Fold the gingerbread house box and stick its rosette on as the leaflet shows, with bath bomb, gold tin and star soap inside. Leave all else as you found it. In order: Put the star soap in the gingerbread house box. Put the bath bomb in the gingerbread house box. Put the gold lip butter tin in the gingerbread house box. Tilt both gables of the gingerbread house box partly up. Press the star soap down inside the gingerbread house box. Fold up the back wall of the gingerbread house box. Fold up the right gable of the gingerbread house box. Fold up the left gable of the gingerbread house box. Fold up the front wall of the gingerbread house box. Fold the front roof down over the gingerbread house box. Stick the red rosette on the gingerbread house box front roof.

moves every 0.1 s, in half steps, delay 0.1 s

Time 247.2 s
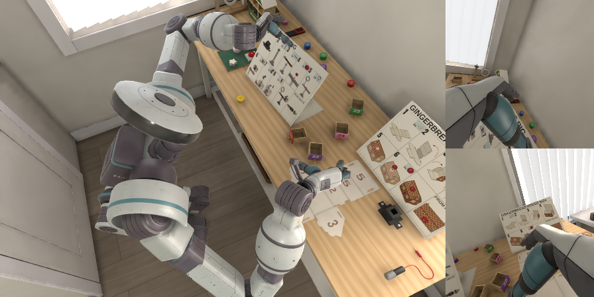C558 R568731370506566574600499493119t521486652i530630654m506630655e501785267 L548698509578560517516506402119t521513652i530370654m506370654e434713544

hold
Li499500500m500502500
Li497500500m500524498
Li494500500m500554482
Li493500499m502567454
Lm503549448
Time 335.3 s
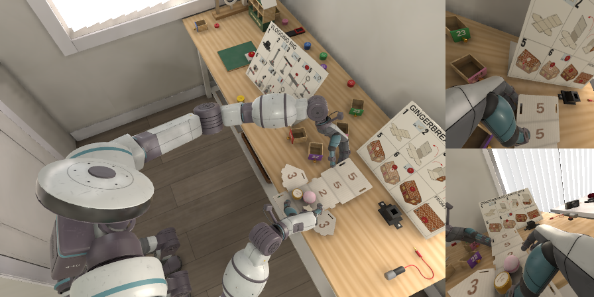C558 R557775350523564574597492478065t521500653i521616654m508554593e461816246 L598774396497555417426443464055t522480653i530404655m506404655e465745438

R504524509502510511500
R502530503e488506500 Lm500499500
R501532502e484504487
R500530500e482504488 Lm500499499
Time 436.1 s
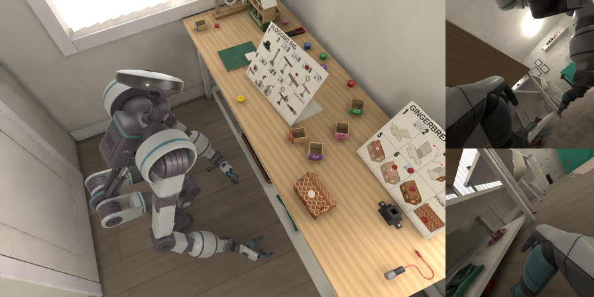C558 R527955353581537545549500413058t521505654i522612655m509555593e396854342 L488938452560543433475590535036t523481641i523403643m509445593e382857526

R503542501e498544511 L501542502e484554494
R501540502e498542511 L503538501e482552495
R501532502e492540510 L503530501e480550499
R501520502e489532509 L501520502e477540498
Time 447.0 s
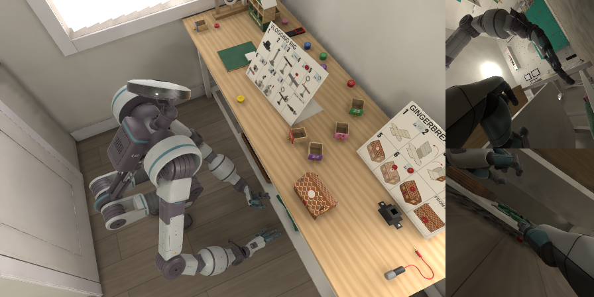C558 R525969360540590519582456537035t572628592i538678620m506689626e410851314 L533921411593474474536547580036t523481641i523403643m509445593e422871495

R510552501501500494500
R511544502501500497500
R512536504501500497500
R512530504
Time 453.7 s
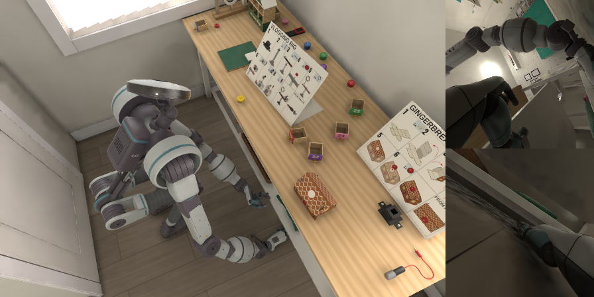C558 R560991374546586521579450535028t572628592i536673625m505681634e448868339 L533921412593474474536547580036t523481641i523403643m509445593e422871495

R465504490
R465504490
R466502489
R470502486
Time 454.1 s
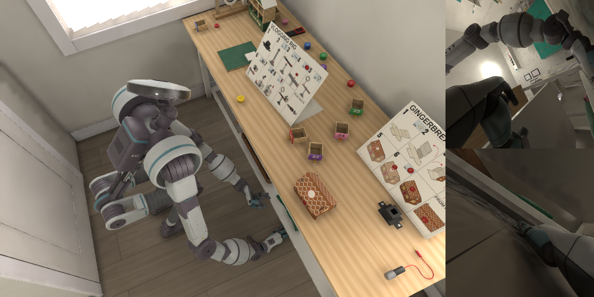C558 R554991372546586521579450535028t572628592i536673625m505680635e443868336 L533921411593474474536547580036t523481641i523403643m509445593e422871495

R470500486
R468500487
R471500488
R481500493
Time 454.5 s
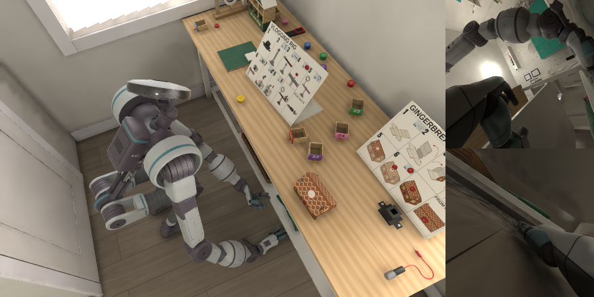C558 R547991369546587521579450536027t572628592i536674625m506678637e437867333 L533921411593474474536547580036t523481641i523403643m509445593e422871495

R494500499
hold
hold
Ri501501499m500503497
hold
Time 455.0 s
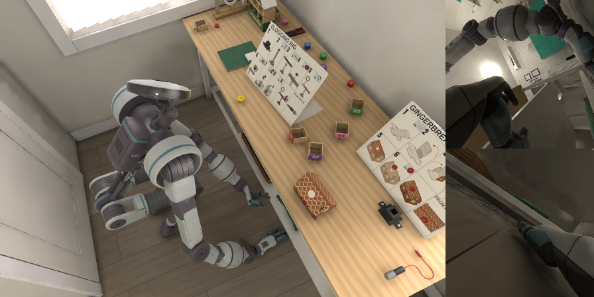C558 R544991368546587521579450536027t572628592i536674625m506678637e436867332 L533921411593474474536547580036t523481641i523403643m509445593e422871495

Rm500503497
Ri500501499m500503497
Rm500503497
Ri500501499m500503497
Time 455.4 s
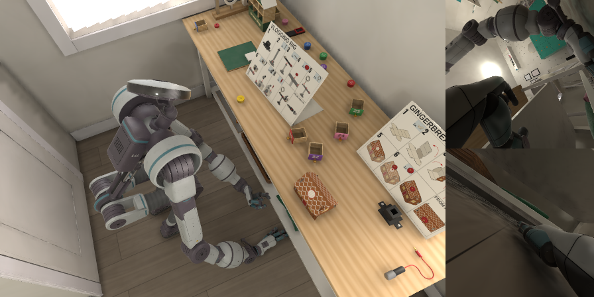C558 R544991368546587521579450536030t572628592i537674623m506682633e436866332 L533921411593474474536547580036t523481641i523403643m509445593e422871495

Ri500501499m500503498
hold
Ri500501499m500502498
Ri500501499m500503497
hold
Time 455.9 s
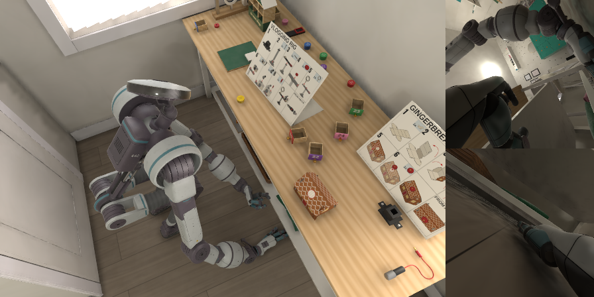C558 R544991368546587521579450536032t572628592i537676622m506686630e436866332 L533921411593474474536547580036t523481641i523403643m509445593e422871495

Ri500501499
R503500501i500503496m501501499
R512502504502500496500
R523502506503500493500
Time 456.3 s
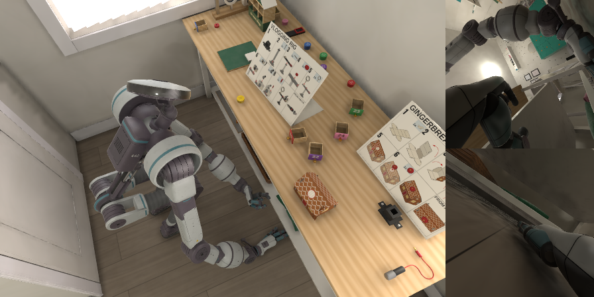C558 R544991368546586521579450536035t572628592i537677620m506689626e436867332 L533921411593474474536547580036t523481641i523403643m509445593e422871495

R531502511503500493500i501503496
R535502513503500493500
R539502515
R543502515i500503496
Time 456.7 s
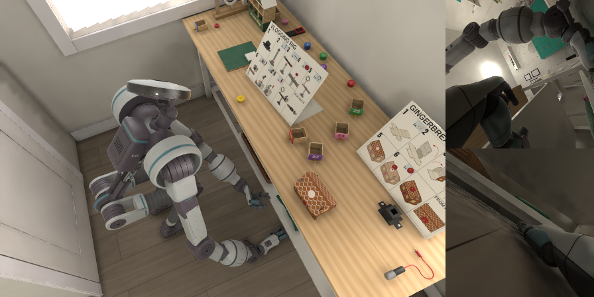C558 R550991370550584523576445535035t572628592i538678619m507689626e442869337 L533921411593474474536547580036t523481641i523403643m509445593e422871495

R546500515500500500500i500503496
R547498517
R545500518
R547500517
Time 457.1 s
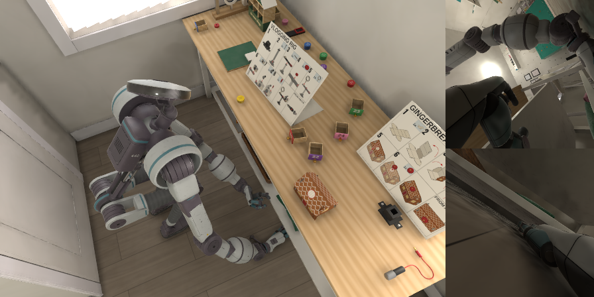C558 R559991374550583523576445534037t572628592i538681615m507689626e450870342 L533921411593474474536547580036t523481641i523403643m509445593e422871495

R545498518
R541498516
R535500513
R532500513
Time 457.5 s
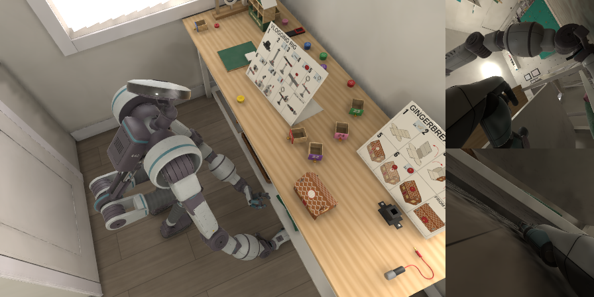C558 R569991377550583523576445534037t572628592i538682614m507689626e459870347 L533921411593474474536547580036t523481641i523403643m509445593e422871495

R528500513
R524500511
R515500505
hold
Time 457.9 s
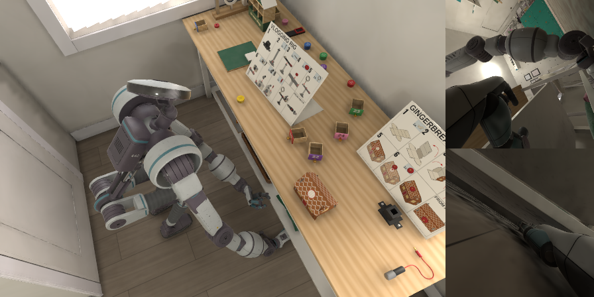C558 R575991380550583523576445534037t572628592i538682614m507689626e465870352 L533921411593474474536547580036t523481641i523403643m509445593e422871495

hold
hold
Ri498493508m499492509
hold
Ri498493508m499493507
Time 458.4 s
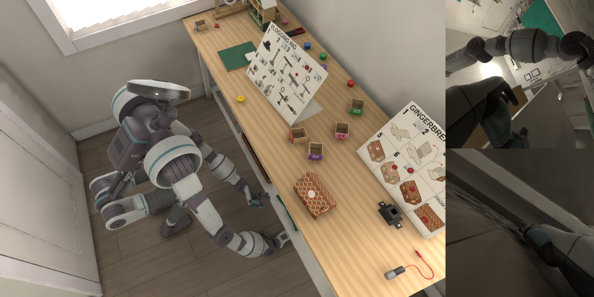C558 R576991380550583523576445534036t572628592i538680616m507688628e465870352 L533921411593474474536547580036t523481641i523403643m509445593e422871495

Ri499497504
Ri499497504m500499501
Ri499496505m500497502
Ri499493507
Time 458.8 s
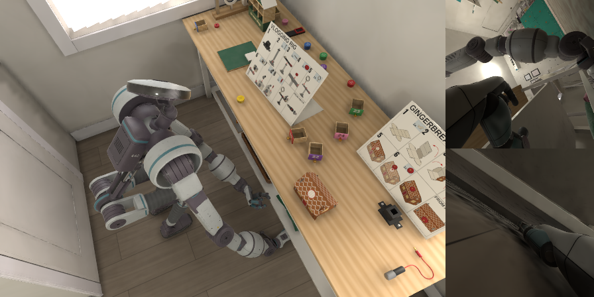C558 R576991380550583523576445534029t572628592i536674624m506681635e465870352 L533921411593474474536547580036t523481641i523403643m509445593e422871495

Ri499493507m500498501
Ri500497503m500497502
Rm500497502
Rm500497502
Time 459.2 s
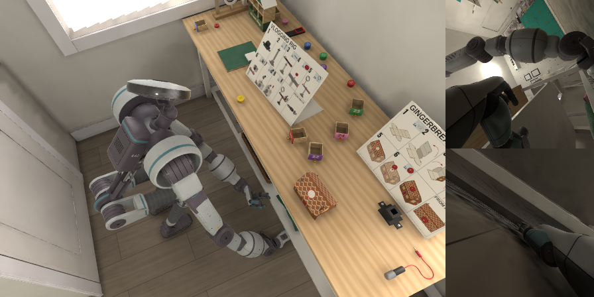C558 R576991380550583523576445534023t572628592i535665633m506678637e465870352 L533921411593474474536547580036t523481641i523403643m509445593e422871495

Rm500497502
Rm500497502
R493500497
R485500495
R481500493
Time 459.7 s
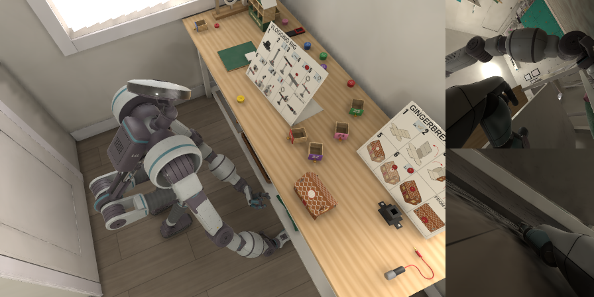C558 R575991380550583523576445534021t572628592i535666632m506672641e465870352 L533921411593474474536547580036t523481641i523403643m509445593e422871495

R481500493
R481500493
R483502492i500501499
R483502492i500502498
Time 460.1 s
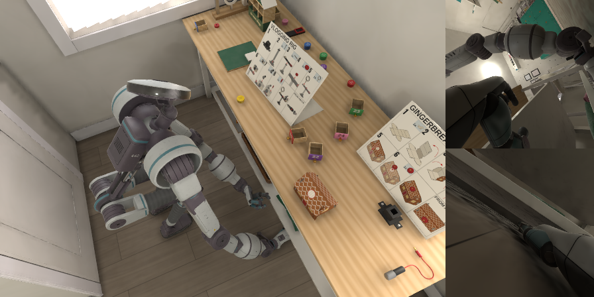C558 R571991378550583523576445534022t572628592i535667631m506672641e461870349 L533921411593474474536547580036t523481641i523403643m509445593e422871495

R483502492i500503497
R487502494i500503497
hold
Ri500502498
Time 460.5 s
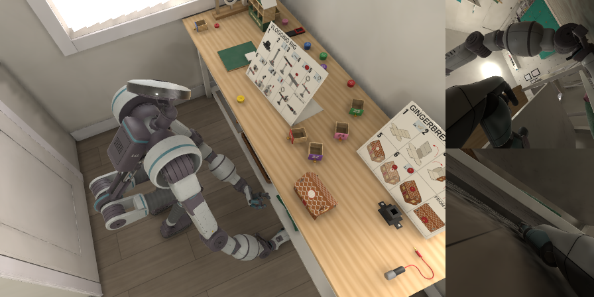C558 R568991377550583523576445534023t572628592i535671628m506672641e458870347 L533921411593474474536547580036t523481641i523403643m509445593e422871495

hold
Ri501504496m500498501
hold
Ri502503497
Ri501503496
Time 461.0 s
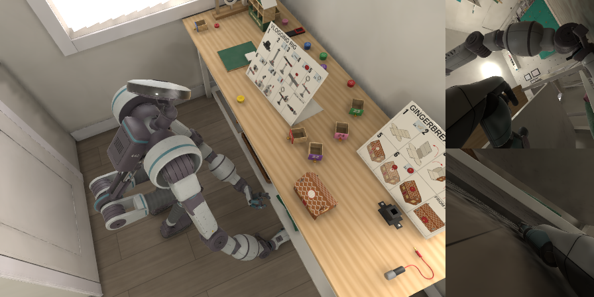C558 R568991377550583523576445534024t572628592i536674624m506671642e458870347 L533921411593474474536547580036t523481641i523403643m509445593e422871495

Ri501503496
Ri501503496
Ri501501498
hold
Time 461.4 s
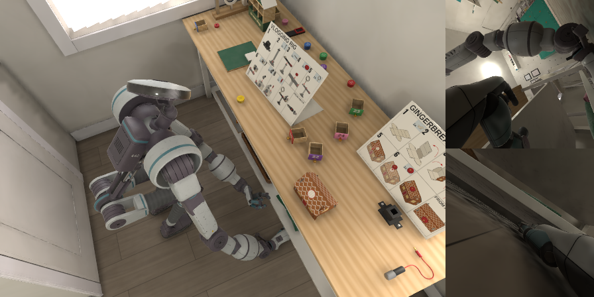C558 R568991377550583523576445534026t572628592i537677620m506670642e458870347 L533921411593474474536547580036t523481641i523403643m509445593e422871495

hold
hold
R502500492500496500500 L503508501503500505500
R503502483500492500500 L504516502507500510500
R505500478500492500500 L504520502509500513500
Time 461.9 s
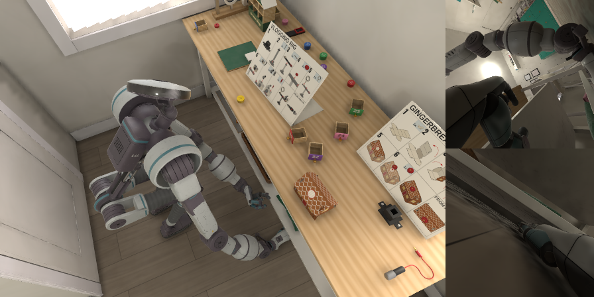C558 R568991377550583523576445535025t572628592i538677619m506670642e458870346 L533921411593474474536547581036t523481641i523403643m509445593e421871495

R501500483500490500500 L503518501509500513500
R498500482500488500500 L506520501509500513500
R495502482500488500500 L507522503510500515500
R492502484500488500500 L507522503510500515500
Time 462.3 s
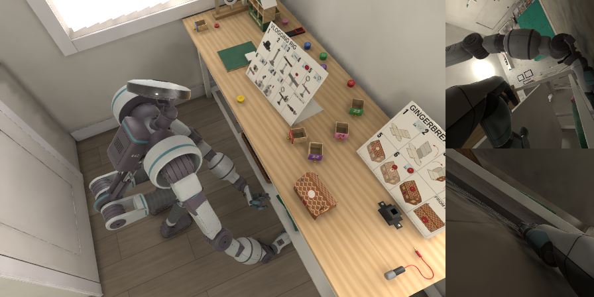C558 R568991372549583527572444541025t572628592i538677619m506670642e464868346 L535926412595486473531545584036t523481641i523403643m509445593e420871499

R493500486500488500500 L504520502510500515500
R491500489499490503500 L504518502509502513500
R491500497501492502500 L504514502507502510500
R489500505500492500500
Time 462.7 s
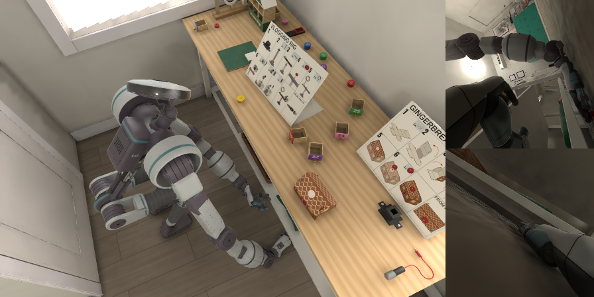C558 R567991370546583531569444547025t572628592i538677619m506670642e468866346 L536931412596497472526542587036t523481641i523403643m509445593e419870503

R490500514500492500500 L502502499501500502500
R488500518500490500500 L500500500
R488502518500488500500m502499500
R491500515500490500500
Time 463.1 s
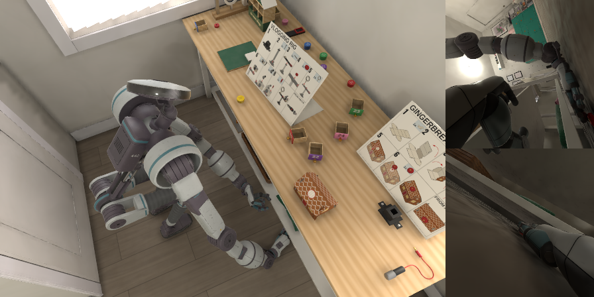C558 R564991372544583534566444551025t572628592i538677619m505671642e469866345 L536932412596500472526542587036t523481641i523403643m509445593e420870503

R490500514500490500500
R488500515500488500500m500501500
R488500515500488500500
R488500515499490503500
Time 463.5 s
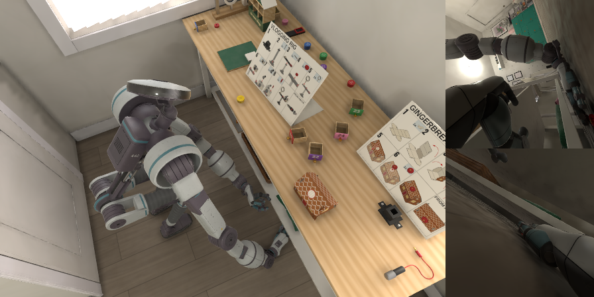C558 R562991375542583537562444555025t572628592i538677619m507669642e470866346 L536932412596500472526542587036t523481641i523403643m509445593e419870504

R489500512501490502500
R493500507
R498500504500498500500
hold
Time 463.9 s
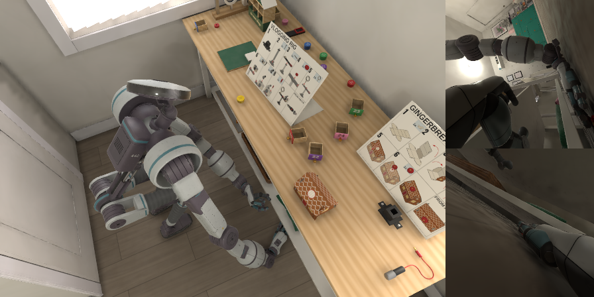C558 R559992378539583540558444559026t572628592i538677619m506671642e471866346 L536932412596500472526542587036t523481641i523403643m509445593e419870504

hold
R496500505500498500500 L494502509501498504500
R494500509500494500500 L488504518501498509500
R490500511500490500500 L481508529502498513500
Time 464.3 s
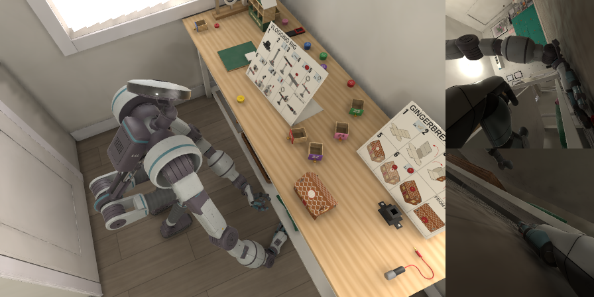C558 R560991378539583540558445560026t572628592i538677619m506671642e471865345 L536932412596500472525542587036t523481641i523403643m509445593e419870504

R488500515500488500500 L478510536502498518500e475496552
R485500517500488500500 L476510537501498521500e471494555
R484500515500488500500 L477508534500496519500e471494550
R483500514501488502500 L476510532500496519500e472496545
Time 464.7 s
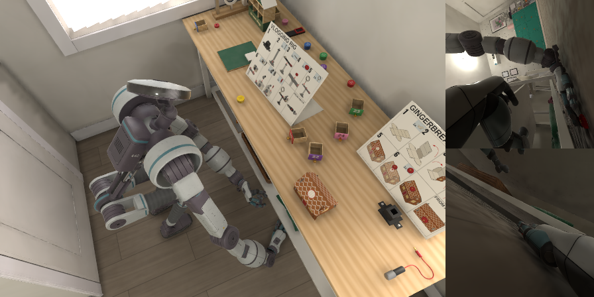C558 R557991381536583542553444564026t572628592i538677619m506671642e472865346 L532934419596511474519543588036t523481641i523403643m509445593e413870514

R484500515501488502500 L478510531500498519500
R484500515500488500500 L478510529500498519500
R483502514500486500500 L479510526503496519500
R482502512500486500500 L480510525503496519500
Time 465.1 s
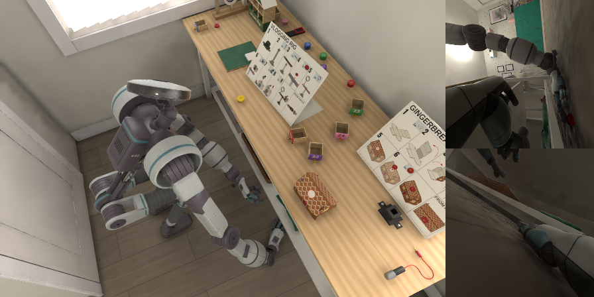C558 R554991384532583545548444568026t572628592i538677619m506671642e473865346 L527936426594525476511545589036t523481641i523403643m509445593e407869523

R482500512500488500500 L482510524500498519500
R482500512500488500500 L483510521500498519500
R482500512501488502500 L484510520501496521500
R482500512501488502500 L485510517501496521500
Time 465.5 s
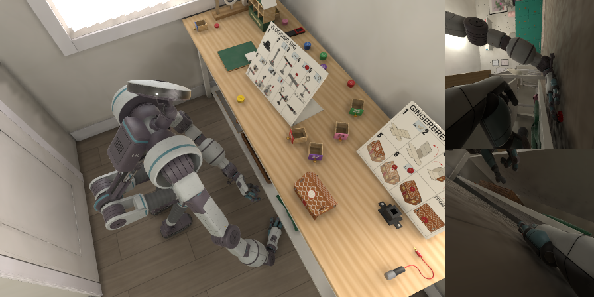C558 R550992387528583548541444572026t572628592i538677619m506671642e474865347 L522939431590538479502545589036t523481641i523403643m509445593e403867529

R480500510498488501500 L487510516500498519500
R480500510498488501500 L487510513502498518500
R482500509500488500500 L489508512502496518500
R485498510502488499500 L489508509501496516500
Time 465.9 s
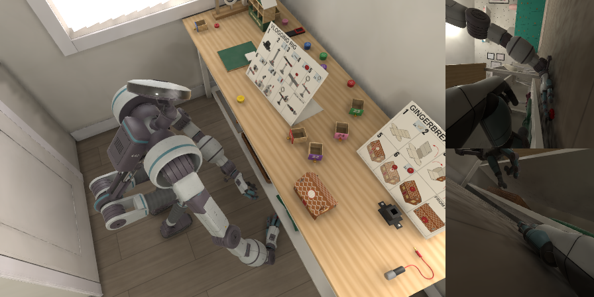C558 R545992390523584550534445576026t572628592i538677619m506671642e474864346 L519942435583552482493543590036t523481641i523403643m509445593e400866534

R488500508500492500500 L493506507500498512500
R492500503 L497504502500500507500
L498502501
hold
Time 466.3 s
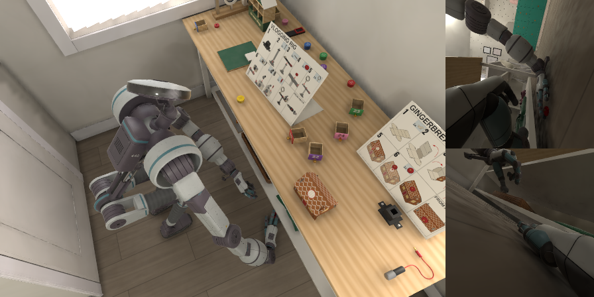C558 R542992391520583551530445578026t572628592i538677619m506671642e475864346 L516944436578560484487542590036t523481641i523403643m509445593e399865535

hold
hold
R489500498500494500500 L498500504499500503500t501498496i501501497
R476500496500488500500 L495500508502498506500t500497499i500502500
R472500497500486500500 L492500510503498508500t501492498i501507499m500500497
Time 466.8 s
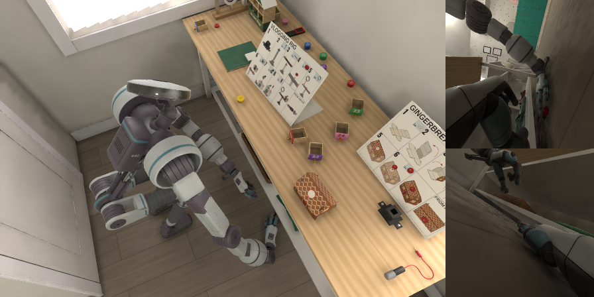C558 R542991391520583552529445578026t572628592i538677619m506671642e475864346 L516944436578560483487542590036t523481641i523403642m509445593e400865536

R473500499501486502500 L491500508500500507500t500498498i500501498m500501500
R474500500501488502500 L495500510500500507500t500495499i500505498m500500499
R476500504500488500500 L495500508500498507500t500492498i501508497m500500496
R475502502500486500500 L493500504500498507500t500503499i500498498m500500501
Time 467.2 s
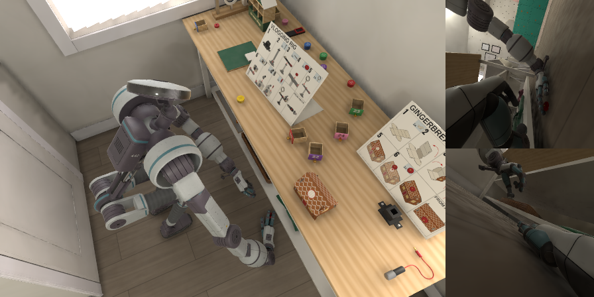C558 R535991391514583554521444580026t572628592i538677619m506671642e475864346 L515944439575565484484541590028t524475637i524408640m509446592e399864538

R478500503500486500500m500499500 L493502507500498507500t500502500i500498499m500500501
R478500503498486501500 L495502508501500509500t500507499i499493499m500500503
R477500501498488501500 L494502506501500509500
R476500504501488502500 L496500505500498507500m500500501
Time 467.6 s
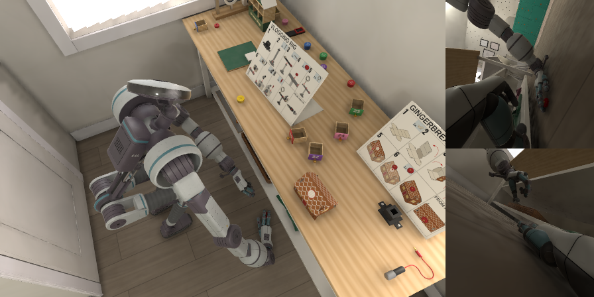C558 R530991391509583554513445582025t572628592i538677619m506670642e476863345 L513945440571569485480539590028t523475637i524408638m509446592e398863540

R476500504501486502500 L493502504500498507500
R479500504500486500500m500500501 L496502505502498506500
R478502503500486500500 L496502505503500508500
R477500501500488500500 L495502503501500509500
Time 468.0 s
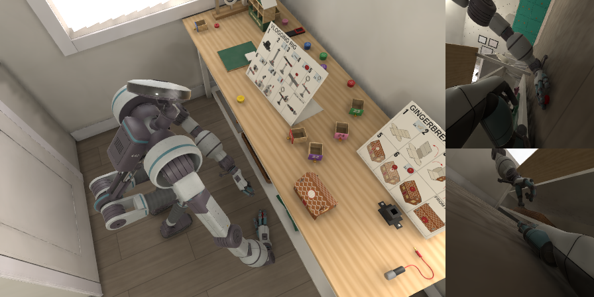C558 R525991392504583555505445583025t572628592i538677619m506670642e476863345 L512945441568572487477538590032t524478636i524406637m509446593e398862541

R474500500500490500500 L497500502500498507500
R471500500m500498500 L496502501500498507500
R469500501 L496502501500498507500
R473498499m501498500 L497500502500500507500
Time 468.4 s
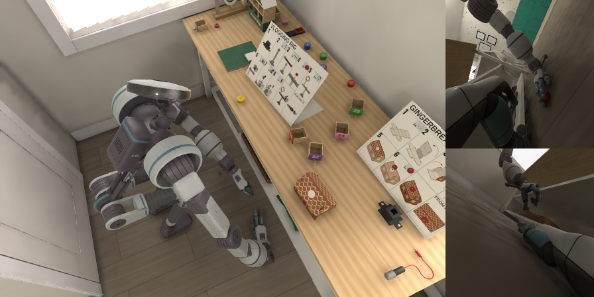C558 R520991392500583556499444583025t572628592i538677619m506670642e475863343 L511946441563576487474536590032t524478636i524406637m509446593e398862542

R477492498500502500500 L496502501500500507500
R488478493500506500500m501500501e484474443 L498502501502498506500
R497462485501512502500m500501500 L498504497502498506500
R502450475504516502500m500501500 L498504494501498509500
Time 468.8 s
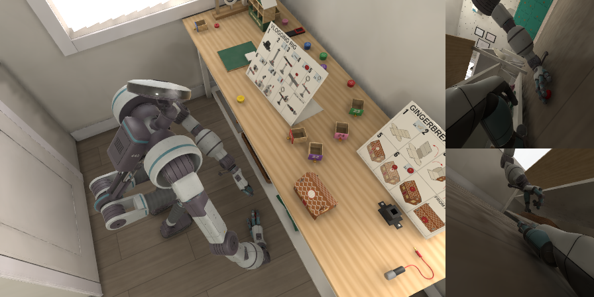C558 R515990391501584555501445584025t572628592i538677619m507669642e471859334 L510946442560579488472534590032t524478636i524406637m509446593e399861542

R502448463507522503500 L500506493500498514500
R500444450511528502500 L497508488501498521500
R497444440513534506500 L498512482502496525500
R496446431513536506500 L500516471502494529500
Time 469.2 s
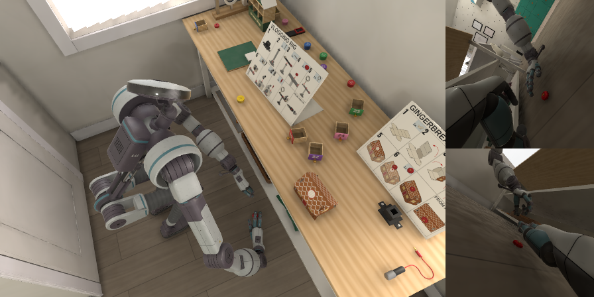C558 R516980386507582556513443581025t572628592i538677619m507670642e465851318 L510947441554584489468532589032t524478636i524406637m509446593e402861541

R497450433515536505500 L504518462502494529500e533512462
R497458433514536503500 L508520450502494532500e541514449
R496466436514536503500 L512524437503494534500e555512438
R495474434514536503500 L517528427502494537500e568510425
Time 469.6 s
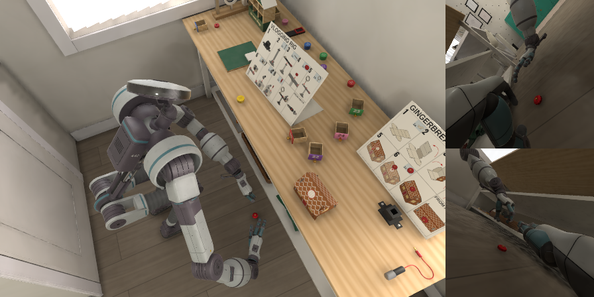C558 R516968370520577560537437568025t572628592i538677619m507670642e453844306 L509952433533594492458522588032t524478636i524406637m509446593e408863534

R496478436514536503500 L519530423502494537500
R498484446512530504500 L516524432504496531500
R498490461508522502500 L512518449504496524500
R500494478503512501500 L506510472
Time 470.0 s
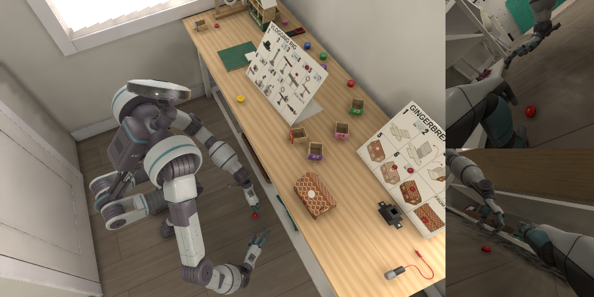C558 R515963359531573561553434553025t572628592i538677619m507670642e442841302 L511958419511599494451510587032t524478636i524406637m509446593e423864518

hold
L498502501500500500500
hold
L500500500
